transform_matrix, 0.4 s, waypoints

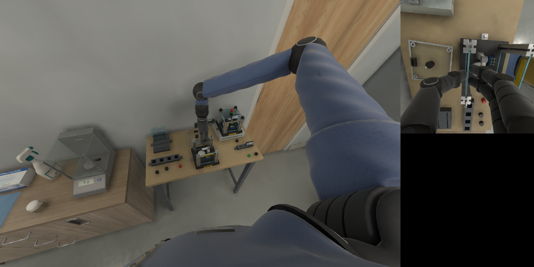R 705 -188 133, -5 -2 -100, -100 0 5, 1, tips 0 -12 176, 15 11 178, -15 11 178. Base. Head -14 48. Camera 135 -26 856, 64 -16 -75, -25 -97 0
matrix: -0.003 -0.999 -0.049 0.705 -1.000 0.004 -0.015 -0.188 0.015 0.049 -0.999 0.133; gripper: 0.001; thumb: 0.000 -0.012 0.176; index: 0.015 0.011 0.178; middle: -0.015 0.011 0.178
base: 0.000 0.000 0.000
head: -0.250 0.838

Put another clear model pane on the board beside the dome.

matrix: -0.003 -0.999 -0.049 0.716 -1.000 0.004 -0.016 -0.168 0.016 0.049 -0.999 0.179; gripper: 0.025; thumb: 0.000 -0.024 0.176; index: 0.015 0.023 0.178; middle: -0.015 0.023 0.178
head: -0.249 0.838
